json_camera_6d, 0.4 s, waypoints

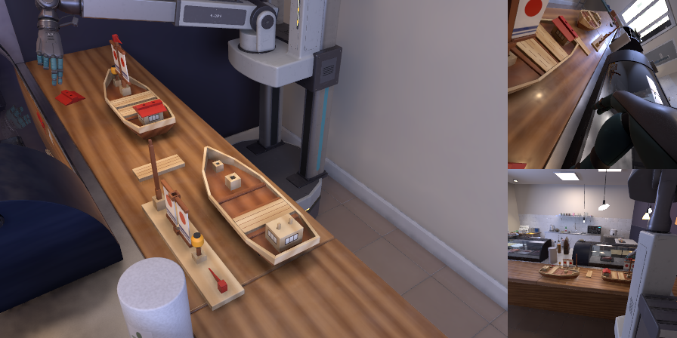R -662 -318 1478, -27 79 55, 42 61 -67, 93, tips 15 -10 122, 24 103 119, 6 105 123, -9 31 79, -18 32 70. Base. Camera 787, 0 -80 -60
{"arm": {"position": [-0.662, -0.318, 1.478], "rotation": [0.868, -0.054, 0.494, 0.420, 0.612, -0.670], "gripper": 0.093, "thumb": [0.015, -0.010, 0.122], "index": [0.024, 0.103, 0.119], "middle": [0.006, 0.105, 0.123], "ring": [-0.009, 0.031, 0.079], "little": [-0.018, 0.032, 0.070]}, "base": [0.000, 0.000, 0.000]}

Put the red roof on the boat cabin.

{"arm": {"position": [-0.683, -0.328, 1.617], "rotation": [0.672, -0.133, 0.728, 0.701, 0.430, -0.569], "gripper": 0.093, "thumb": [0.015, -0.010, 0.122], "index": [0.024, 0.103, 0.119], "middle": [0.006, 0.105, 0.123], "ring": [-0.009, 0.031, 0.078], "little": [-0.018, 0.032, 0.070]}, "base": [0.000, 0.000, 0.000]}
